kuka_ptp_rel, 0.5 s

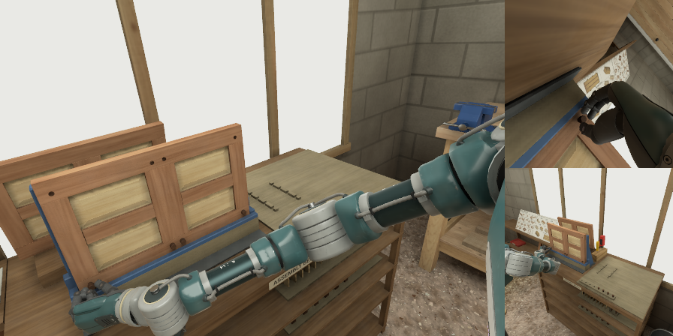R joints 53 0 -76 57 -31 -38 -15, 739 132 87, 95 -32 -2, 30 89 -34, 11, tips 14 33 124, 24 60 125, 6 59 125, -10 42 56, -22 41 51. Torso joints 710. Base. Camera 174 297 567, 53 -73 -43, -83 -55 -8

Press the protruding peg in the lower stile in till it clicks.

PTP_REL {A1 0.09, A2 0.39, A3 -0.03, A4 1.23, A5 0.51, A6 -0.80, A7 -0.90}
GRIP(18.3)
SET_index({index_x 0.0, index_y 0.1, index_z 0.9})
SET_middle({middle_x 0.0, middle_y 0.6, middle_z 0.9})
SET_ring({ring_x 0.2, ring_y -1.6, ring_z 5.3})
SET_little({little_x 0.0, little_y -1.4, little_z 5.9})
SET_base({forward 0.3, left -0.1, turn_left -0.03})
